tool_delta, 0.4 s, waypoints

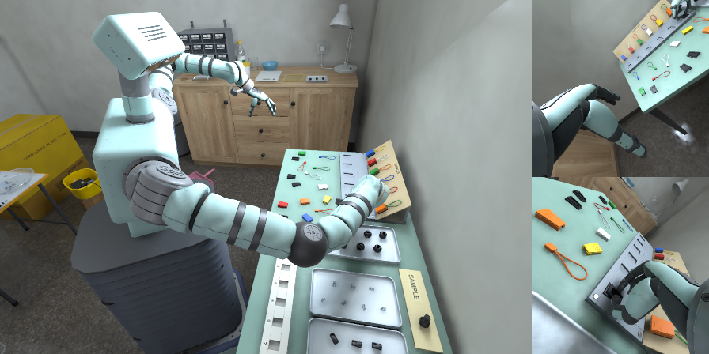R 252 671 651, -3 100 3, 19 -2 98, 5, tips 15 25 91, 15 49 92, 5 37 56. L -49 497 1071, 0 100 0, -100 0 2, 81, tips 13 10 103, 18 -89 104, 3 -90 105. Base. Camera 688, -4 62 79, 100 6 0

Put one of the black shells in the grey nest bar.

R500500500500500500502t500498500i500501500m500500500 L500500500t500500500 B500500500
